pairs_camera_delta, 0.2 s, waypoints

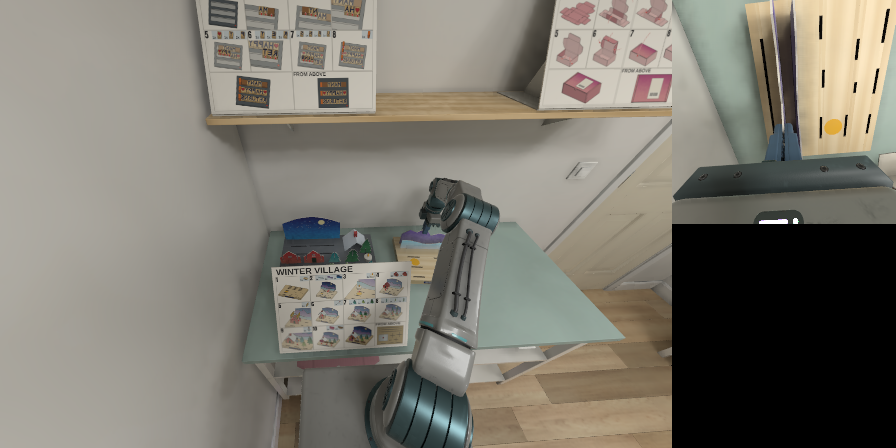R 391 30 985, -1 73 68, -4 68 -73, 2. Base. Head -3 43. Camera 810, 0 -73 -68

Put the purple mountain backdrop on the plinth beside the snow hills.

position x=+0 y=+1 z=+1 grip=+15 | base forward=+0 left=+0 turn_left=+0.0
